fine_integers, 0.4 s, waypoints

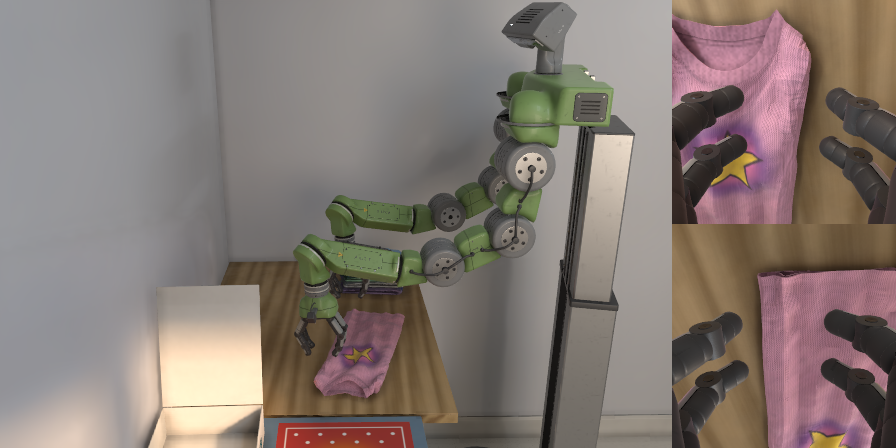R 534 -22 95, -9 0 -100, -99 -4 9, 51, tips 18 -34 147, 18 34 147, -18 34 147, -18 -34 147. L 531 311 99, -8 0 -100, 100 4 -8, 51, tips 19 34 147, 18 -34 147, -18 -34 147, -18 34 147. Base. Camera 169 1644 910, 22 -92 -33, -97 -23 -1
53436,-2238,9549,22159,-21344,-1069,5129,1842,-3371,14685,1842,3358,14677,-1842,3366,14654,-1842,-3362,14668,53067,31140,9851,-21408,-22213,912,5146,1865,3385,14678,1842,-3361,14700,-1842,-3370,14673,-1842,3374,14681,0,0,0

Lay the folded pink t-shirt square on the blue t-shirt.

52372,-1716,9850,25670,-17376,-1161,5173,1842,-3433,14687,1842,3458,14677,-1842,3467,14654,-1842,-3462,14668,49716,26703,11212,-16612,-26714,199,5186,1865,3486,14678,1842,-3397,14705,-1842,-3406,14678,-1842,3410,14685,7,3,-1
